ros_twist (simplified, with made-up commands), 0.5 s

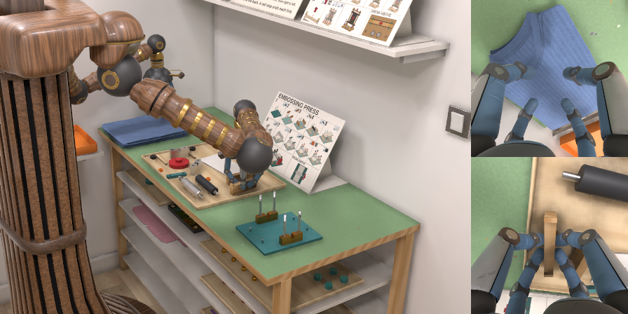R 588 -197 39, 0 0 -100, 67 74 0, 24, tips 0 -22 177, 22 2 177, 2 21 177, -21 -2 177. L 665 508 136, 0 0 -100, 0 -100 0, 70, tips 0 45 179, 45 0 179, 0 -45 179, -45 0 179. Base. Camera -706 -1751 1030, 57 71 -40, 78 -62 1

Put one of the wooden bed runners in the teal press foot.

right_twist: {linear: {x: 0.000, y: -0.005, z: 0.092}, angular: {x: 0.00, y: 0.01, z: 0.03}}
right_gripper: {position: 0.004}
right_thumb: {thumb_x: 0.000, thumb_y: 0.004, thumb_z: -0.002}
right_index: {index_x: -0.002, index_y: -0.009, index_z: -0.001}
right_middle: {middle_x: -0.004, middle_y: -0.002, middle_z: 0.000}
right_ring: {ring_x: 0.003, ring_y: 0.007, ring_z: -0.002}
left_twist: {linear: {x: 0.000, y: 0.000, z: 0.000}, angular: {x: 0.00, y: 0.00, z: 0.00}}
left_gripper: {position: 0.070}
left_thumb: {thumb_x: 0.000, thumb_y: 0.000, thumb_z: 0.000}
left_index: {index_x: 0.000, index_y: 0.000, index_z: 0.000}
left_middle: {middle_x: 0.000, middle_y: 0.000, middle_z: 0.000}
left_ring: {ring_x: 0.000, ring_y: 0.000, ring_z: 0.000}
cmd_vel: {linear: {x: 0.000, y: 0.000}, angular: {z: 0.000}}
